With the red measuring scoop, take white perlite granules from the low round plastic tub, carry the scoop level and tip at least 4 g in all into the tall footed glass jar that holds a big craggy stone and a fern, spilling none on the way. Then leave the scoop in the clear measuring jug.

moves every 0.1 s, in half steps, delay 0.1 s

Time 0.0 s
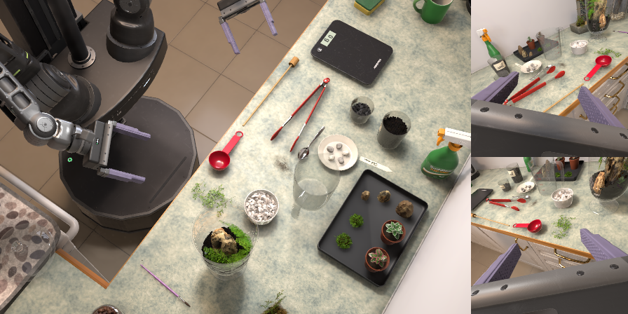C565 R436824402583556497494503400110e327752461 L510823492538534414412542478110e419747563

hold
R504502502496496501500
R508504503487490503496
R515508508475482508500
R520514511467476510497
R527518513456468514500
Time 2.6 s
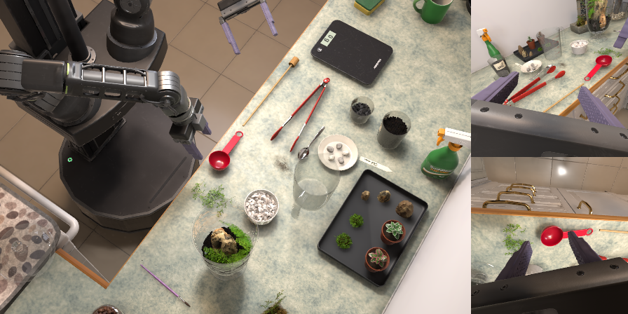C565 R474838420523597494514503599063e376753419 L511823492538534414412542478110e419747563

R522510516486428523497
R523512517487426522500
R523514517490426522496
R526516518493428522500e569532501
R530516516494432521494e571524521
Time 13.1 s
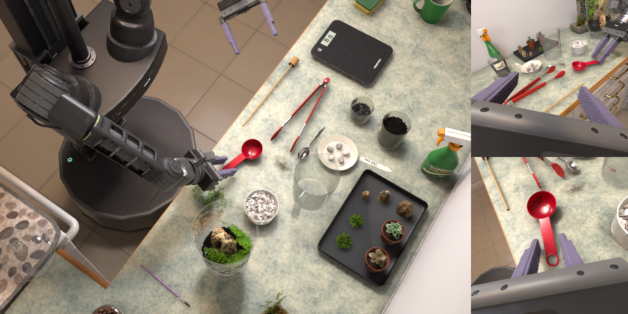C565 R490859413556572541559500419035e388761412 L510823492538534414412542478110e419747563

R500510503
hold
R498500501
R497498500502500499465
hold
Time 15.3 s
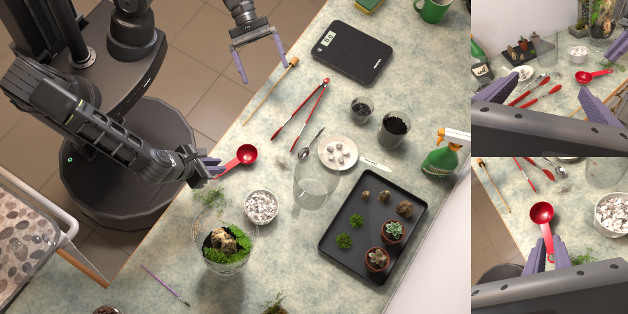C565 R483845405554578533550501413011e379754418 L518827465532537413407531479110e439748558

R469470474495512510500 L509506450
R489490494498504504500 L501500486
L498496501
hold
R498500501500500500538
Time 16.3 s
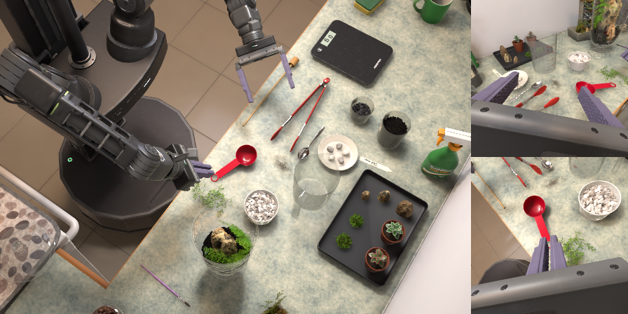C565 R478842401552581528544502410015e376752420 L521828453531538413406527478110e448750553

R517538520504490489500 L498498501
R517538520504490489500
R514538520505490490500
R514536520503490492500
R514534517503492492500
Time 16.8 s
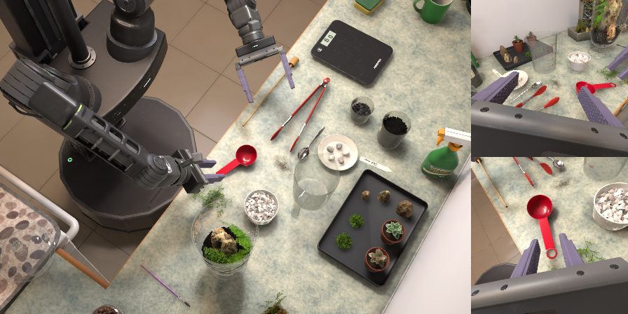C565 R483853406556575536553501415037e382757415 L521828453531538413406527478110e448750553

R510530515502494493500
R506526510502498496496
R507520508
R504520505
R503514503
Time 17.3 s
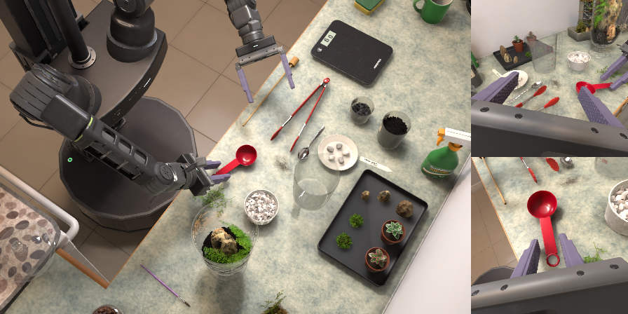C565 R486860409557572539556500417037e385760412 L521828453531538413406527478110e448750553

R500508503
R500504503499498498467
hold
hold
R500504500
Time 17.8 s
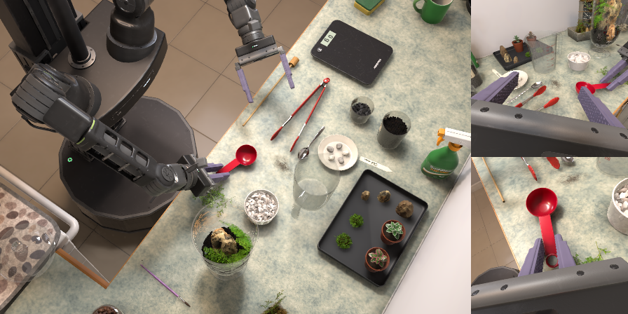C565 R486862409558572539556500417022e386761411 L521828453531537413406527478110e448750553

hold
hold
R499492498
R497480497498500501500 L499500498
R495462497 L494500490500500503500
R489452494500502503500 L490504477
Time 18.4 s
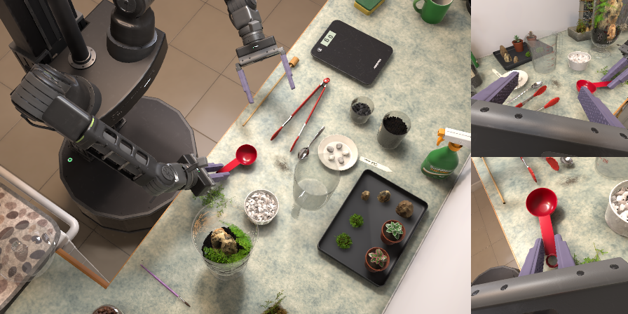C565 R486859409557572539556500417021e386760412 L521829452531538413406526478110e448750553

R480446483498508507500 L488508458500500506500
R472442474497512508500 L486512444499502508500
R463442463495516512500 L481516432498502510500
R456442458494520518500 L479518423496500511500
R452442454491522521500 L479518420498500513500
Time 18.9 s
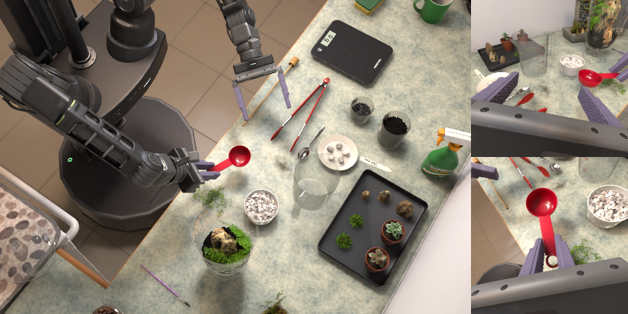C565 R479844402555578530547502412021e377754418 L517832437527539412404519479110e454752548

R452440454491522521500 L478518419498500513500
R452440454491524521500 L479518420498500513500
R454442455491524521500 L479518418499500511500
R458444457492522518500 L482520421498500510500
R463448460493520516500 L483522425498500510500
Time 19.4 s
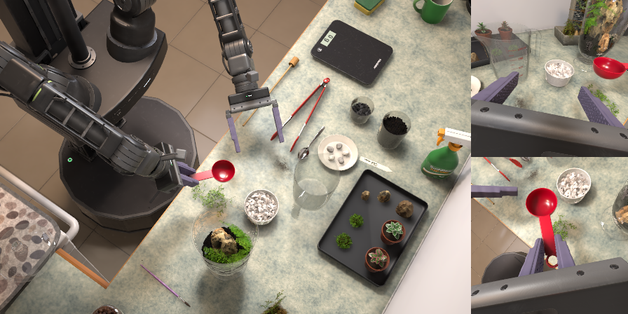C565 R465827388544589512524501403021e366749425 L511839412521541411402506480110e466758532

R472460471495516515500 L488522431498500510500
R482472482496510511500 L492524438498500507500
R491486492 L497526450
R496496498498502501500 L501526462
R498498501 L505520475
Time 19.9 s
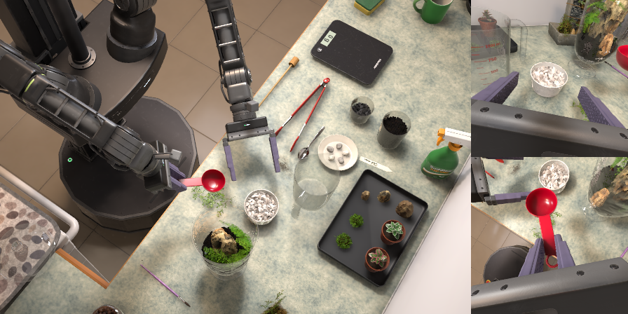C565 R461821383537593506515500401021e365749426 L509846396519541411402500480110e471765519

L504512486
L500504494
L500500500
hold
hold
hold
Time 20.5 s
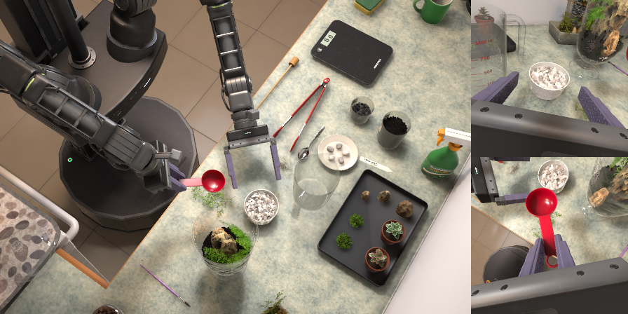C565 R461821383537593506515500401021e365749426 L510848394519541411402501480110e472767516

hold
R498498504
R500498506 L498498504
hold
R500500503
L498498501
hold
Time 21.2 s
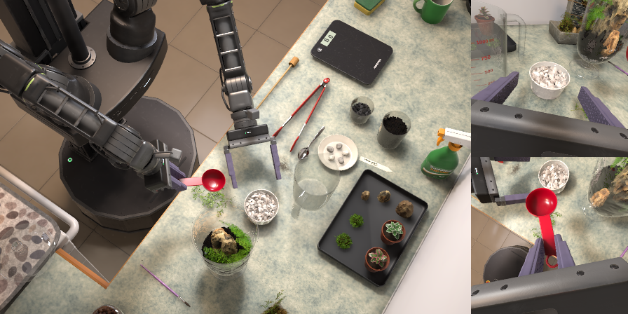C565 R461821384537593506515500401021e365749426 L510848394519541411402501480110e472767517

L499500496
L501508489
L503518476
L508524464498500501500
L508530457498500501497
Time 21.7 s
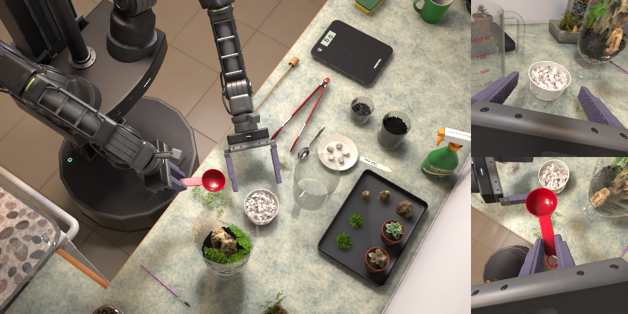C565 R461821384537593506515500401021e365749426 L510850391519541411402501480110e473769514

L508530457
L509524461500500500495
L508518469
L506512476
L501508483
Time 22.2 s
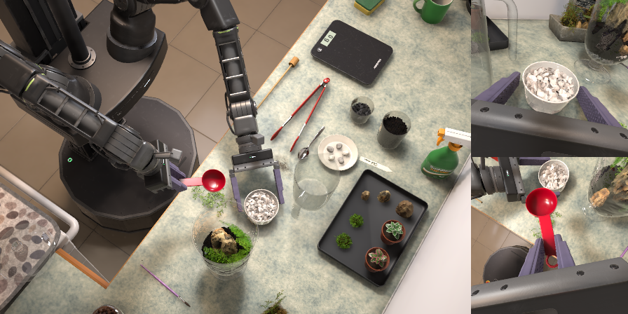C565 R461821384537593506515500401021e365749426 L513858379518541410402500480105e476780503

L501504492
hold
hold
L498496501500500500473
hold
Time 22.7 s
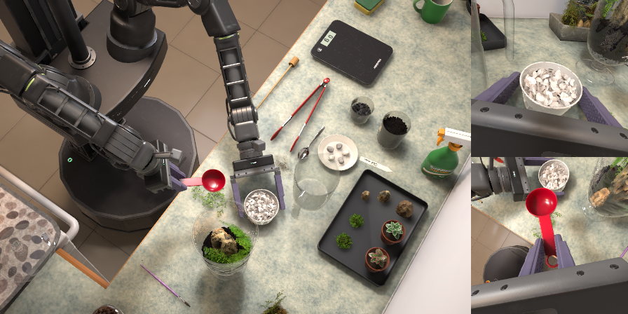C565 R461821384537593506515500401021e365749426 L513859377518541410402500480105e476781502

hold
hold
hold
hold
hold
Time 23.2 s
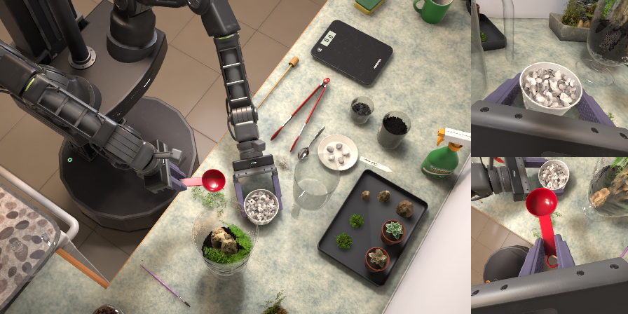C565 R461821384537593506515500401021e365749426 L513859377518541411402500480089e476781502

hold
hold
hold
hold
L498492504
L498486504
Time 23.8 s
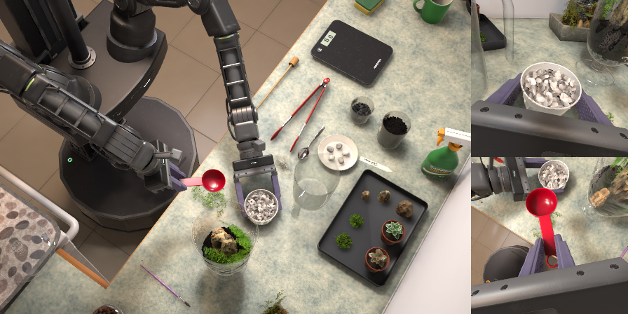C565 R461821384537593506515500401021e365749426 L513859377518541411402500480087e476781502

L495478504500500497500
L492474507
L491472511501500492500
L490474513501502486500
L488478513503504482500
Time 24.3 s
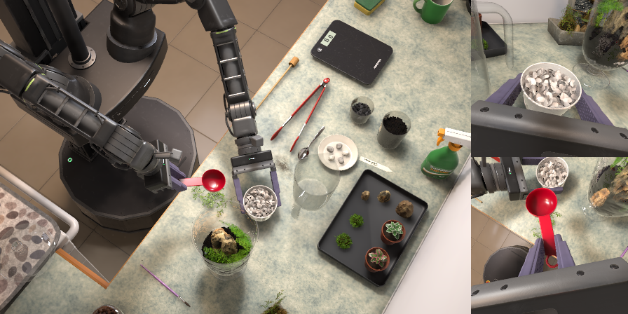C565 R461821384537593506515500401021e365749426 L512854378520541411402503480087e473776503

L486484517505504478500
L487486519503504476500
L487488519505504475500
R502500506 L486488520503504473500
R506504510498502501500 L486486520503504473500
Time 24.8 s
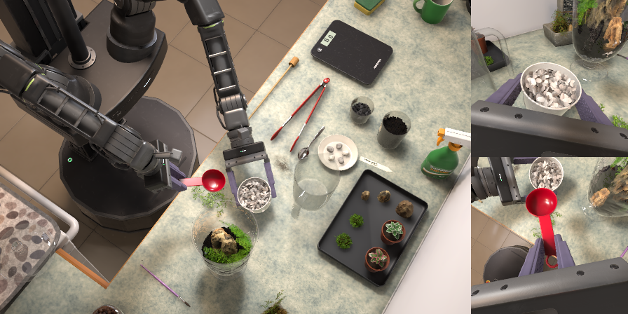C565 R461821384537593506515500401021e365749426 L509850383524539411404524484087e465768502

R512508516497502505500 L487486519503504473500
R518510521495504507500 L487488519505504475500
R521512524497504508500 L487486519505504475500
R521514524497504508500 L484486519503504473500
R521514524494504508500 L486488517503504476500
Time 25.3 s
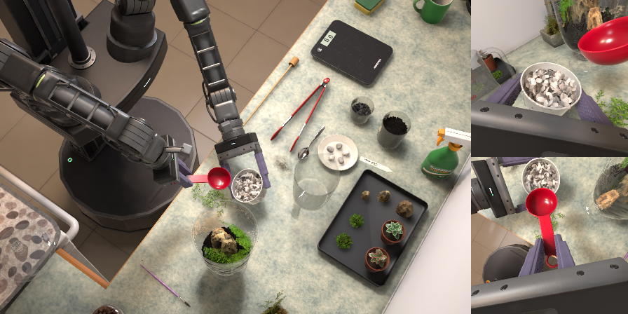C565 R465823388532595503513499401021e369749426 L505846388530535411413548490087e456763501

R518512521495504507500 L489488515503504479500
R514508520497504505500 L491490511503502485500
R509504513 L492494509502502490500
R504502507
hold
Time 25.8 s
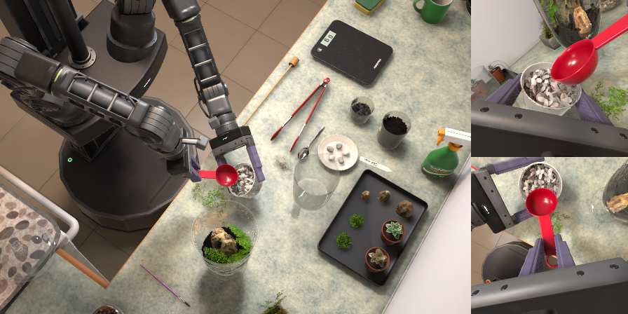C565 R470827392527596499509496401021e375749427 L503844391533532411422562494087e451760501

hold
L498498501
L498498501499500498500
R501498502498500501500
R505502503498500504500 L497498503
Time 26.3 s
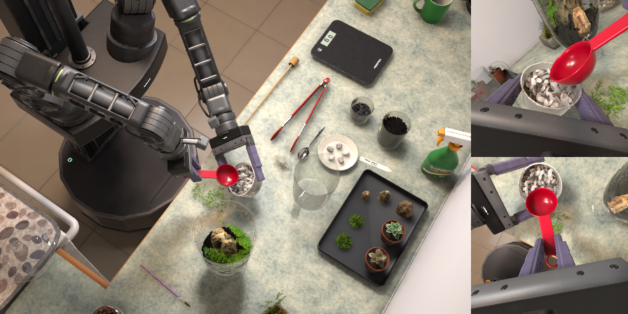C565 R470827393527596499509496401021e375749427 L503844391533531411423563494087e451760501

R510506505499500508500 L498498504
R517510504499500511500 L498496504
R520512504498500510500 L498496504
R517512504499500508500 L497496505
R514508504500500506500
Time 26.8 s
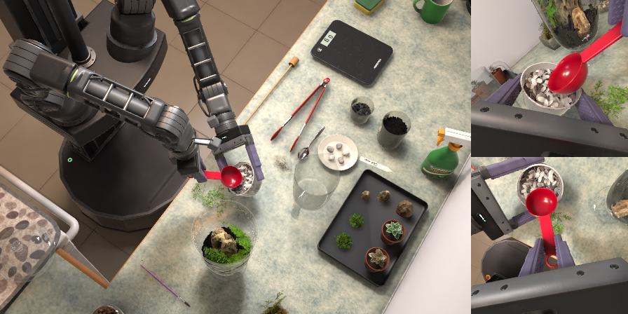C565 R474829393519598498510496401021e383751427 L502844391533531411423563494087e451759501

R514506504
R513504502498500501500
R511504504
R511504504
R511504504
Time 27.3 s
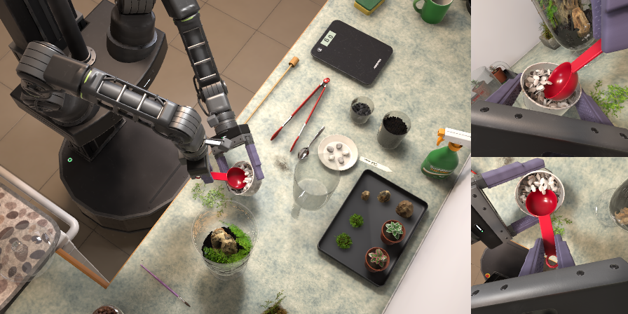C565 R477831393516599497510496401021e389753427 L502844392533531411423563494087e451759501

R511506504
R511506504500500497500
R510504502500500494500
R508504503501500489500 L496496501500500503500
R507506502501500486500
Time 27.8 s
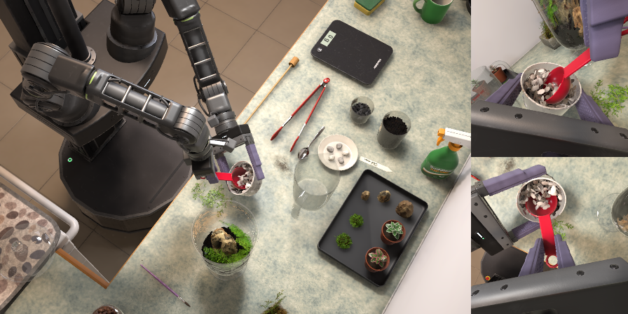C565 R480833393518598498510496401021e390754427 L503844392533532411423563494087e451759501

R507508502501500483500
R504510502503500479500
R501512502502500475500 L494496500498502501500
R500516503502500472500
R500518503504500470500
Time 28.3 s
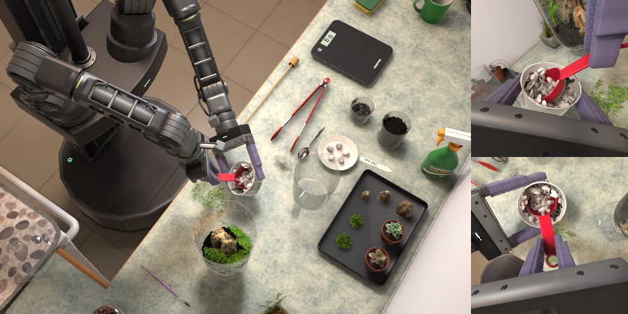C565 R481835393534594499509495401021e382751426 L503844392533532411422562493087e451759502

R500516503505500469500
R498518504504500468500
R497518503504500468500
R498516504504500468500
R497514503504500470500
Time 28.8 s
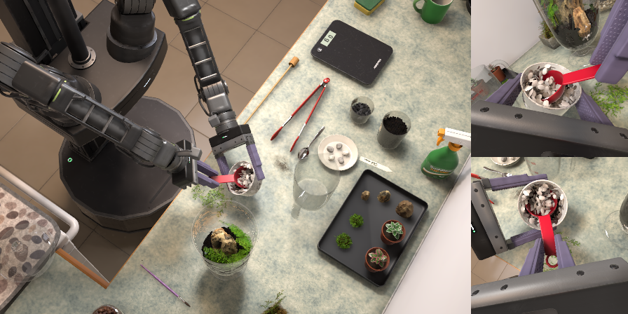C565 R481841394559581501508496400021e371750424 L502844392532532411421562494087e451759502

R494508502502500475500 L497498503500500503500
R492502499500498482500 L497498503
R489498499501498486500 L497498503500500506500
R489494502502500490500 L498498501499500508500
R491492502501500492500 L500498503498500510500
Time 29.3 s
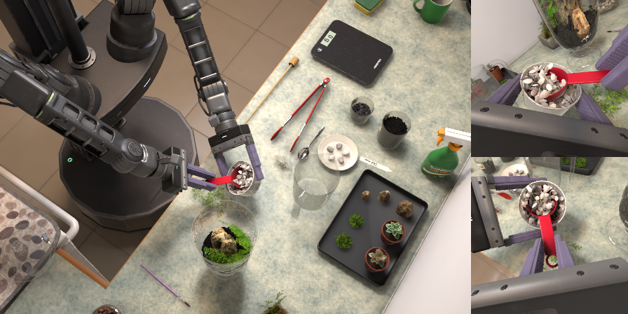C565 R479843393574567503507496400021e364751421 L502844392531533411420559494087e452759502

R494492502 L498500504498500513500
R494490500 L495502504497500518500
R494488502 L494500502498500523500
R495488504 L494500502498500523500
R497488503 L496500501498500523500
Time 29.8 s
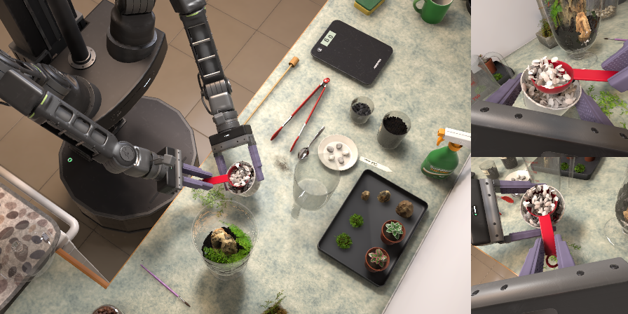C565 R477841393577564503507496400021e362750423 L501844392526536410411545492087e456760507

R498490501 L496500501498500523500
R501492502 L494500502498500523500
R504492502 L494500502497502521500
R504492502 L494498502497502521500
R503492503500500503500 L494498502497500521500
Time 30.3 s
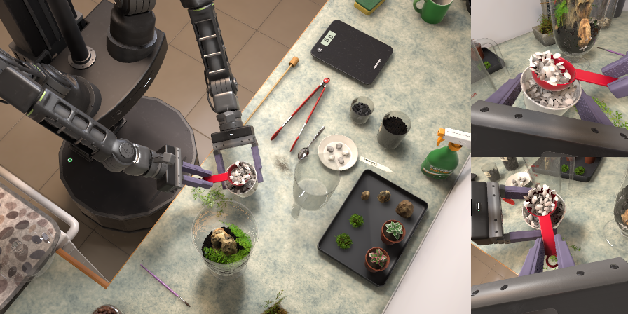C565 R478839393576564503507496400021e361750423 L500845392518539410404527492087e461761510

R501490504500500506500 L496498501497500518500
R498484504498500513500 L496500501498500513500
R497480503497500518500 L496500501499500508500
R497480500498500523500 L497498503500500506500
R497482500497502521500 L497498503500502506500
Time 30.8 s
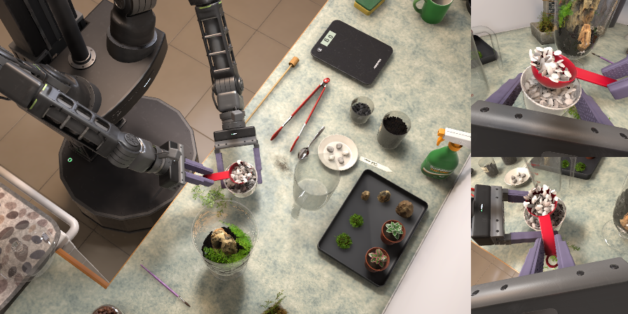C565 R478835394569572502508496400021e362749425 L499845392512540409401512492087e466763513

R497486500499502517500 L498498501
R498490501499500511500 L498498501500500503500
R498494501
hold
hold
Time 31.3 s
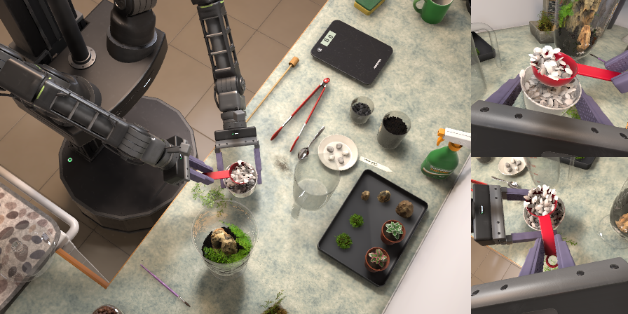C565 R478832393560580501508496400021e364749425 L499845392511541409401509492087e466763514

hold
hold
hold
hold
R498490501500502500500
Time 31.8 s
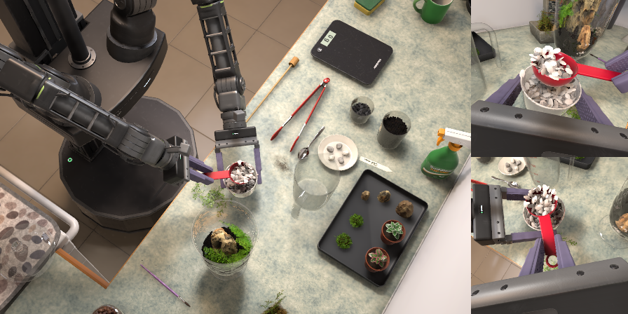C565 R478832393560580502508496400021e364749425 L499845392511541409401509492087e466763514

R498480501500504500500
R498468501500504500500
R499460498500506500500
R499450498500508500500
R499442498499508498500
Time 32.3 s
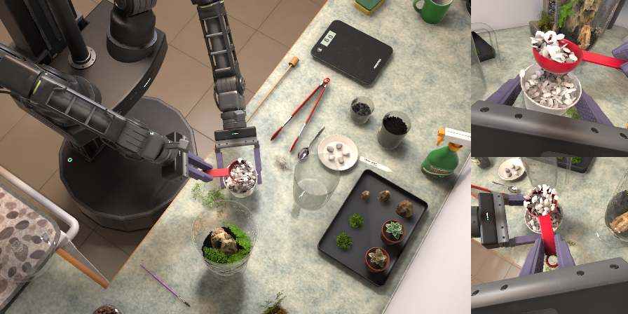C565 R478826393560580500504496400021e362749426 L499845392511541409401509492087e466763514

R500438497500510500500
R499438496500510500500
R499440490498510501500
R498442486498512501500
R497446479500514500500
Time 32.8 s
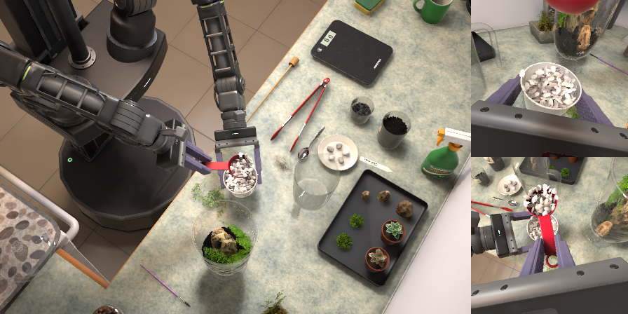C565 R478809390560580493494496400021e359748429 L499845392511541409401509492087e466763514

R495450473500514500500
R495452470500514500500
R495456467499514498500
R494460463499514498500
R494464463500514500500
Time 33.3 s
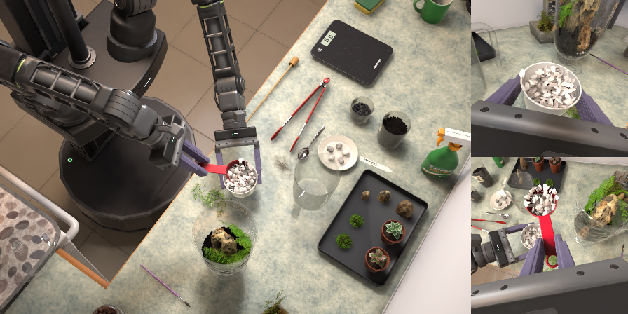C565 R477796382558580485481496402021e361748428 L499845392511541409401509492087e466763514

R495470460500512500500
R493478458500510500500
R491486455500510500500
R491490453499508498500
R491494450499506498500
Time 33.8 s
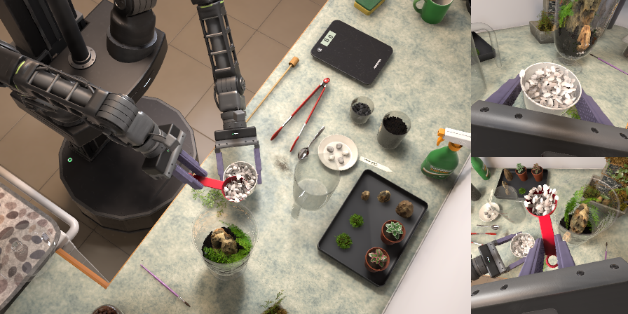C565 R475790371556580480471496404021e364748427 L499845392511541409401509492087e466763514

R492496451497506500500
R492498454500506500500
R491498455500506500500
R492498460499506498500
R494498468
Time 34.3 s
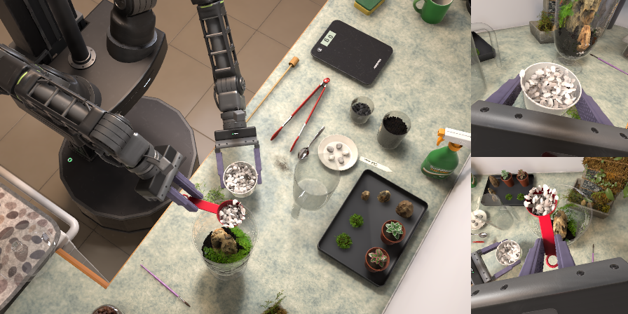C565 R473790357555580477466496406021e368750423 L499845392511541409401509492087e466763514

R495496478499504498500
R495496485
hold
hold
hold
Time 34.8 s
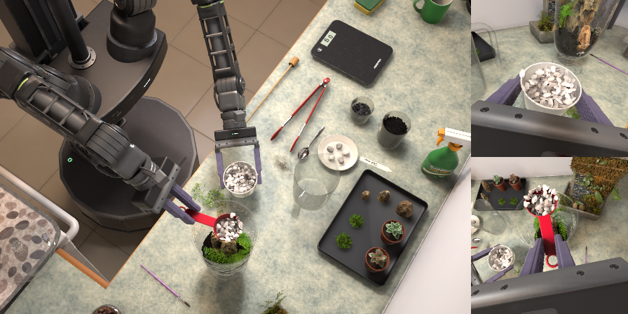C565 R472789351555579475463496407021e370751422 L499845391511541409401509492087e466763514

R497500497496496501500
R496500493490490503500
R494500490484482503500
R494500487480476504500
R494500481475472505500
